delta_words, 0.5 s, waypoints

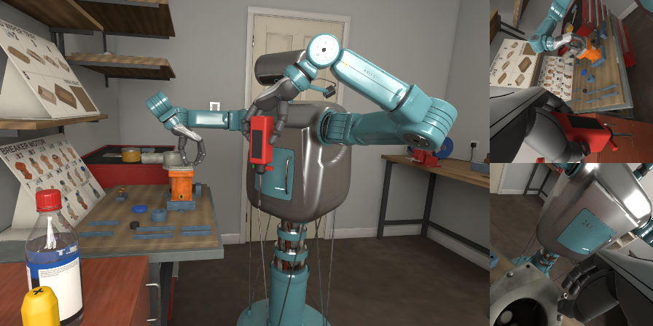R -184 196 1015, 0 100 0, 98 0 17, 18, tips 15 30 125, 24 63 126, 6 63 125. L 41 67 663, -22 93 -29, 80 0 -60, 36, tips 17 -21 124, 21 -72 126, 5 -72 126. Base. Camera 392, 1 19 98, 100 -3 0

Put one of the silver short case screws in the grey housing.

R up 20 open 1t500500500i500500500m500500500 L up 1 close 15t502473492i500519494m500507498 B500500500
